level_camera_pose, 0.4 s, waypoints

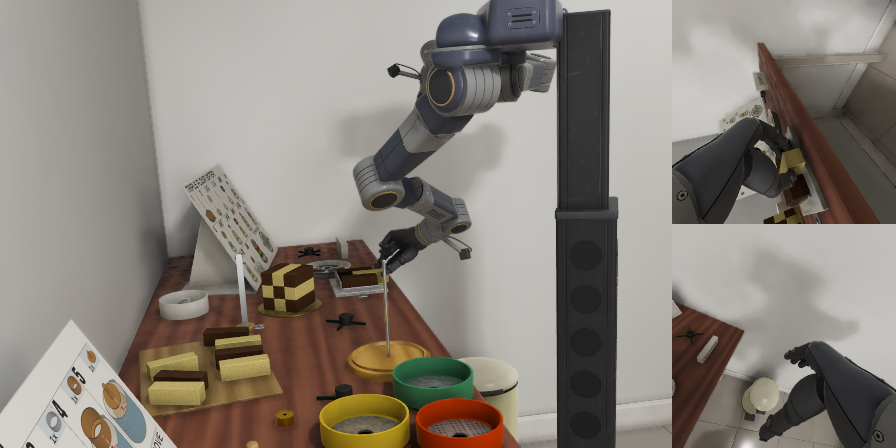R 217 169 1928, -13 99 -1, 7 2 100, 96, tips 15 -12 123, 21 106 124, 4 106 125, -13 107 122, -28 104 102. L 88 479 1729, -76 63 -18, 22 -2 -98, 23, tips 14 -27 124, 24 -65 125, 6 -66 125, -10 -42 59, -22 -40 54. Base. Camera 515, -1 20 98, 100 7 0
R554542732487599499507502600096t500500500i500500500m500500500r500500500l500500500 L522620682424563482522498402023t500500500i500500500m500500500r500500500l500500500 B500500500

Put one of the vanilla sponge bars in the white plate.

R554542732487599499507501600096 L524620683424563482522498402030t500504500i500495500m500496500r501501501 B499500500
